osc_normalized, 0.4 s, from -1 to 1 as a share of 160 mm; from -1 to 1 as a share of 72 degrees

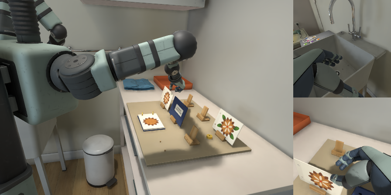R 645 -245 147, 33 55 -77, 67 -71 -22, 20, tips 12 23 104, 20 56 105, 5 55 105, -8 34 55. L 349 397 264, 53 35 -77, 55 -83 0, 81, tips 13 10 103, 18 -89 104, 3 -89 105, -11 -90 102. Base. Camera -233 -599 472, 79 48 -38, 53 -85 4

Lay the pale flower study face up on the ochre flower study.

[-0.016, 0.010, -0.071, 0.000, 0.000, 0.000, 0.50, 0.000, 0.000, 0.000, 0.000, 0.000, 0.000, 0.000, 0.000, 0.000, 0.000, 0.000, 0.000, 0.000, 0.000, 0.000, 0.000, 0.000, 0.000, -1.00, 0.000, 0.000, 0.000, 0.000, 0.000, 0.000, 0.000, 0.000, 0.000, 0.000, 0.000, 0.000, 0.000, 0.000, 0.000]
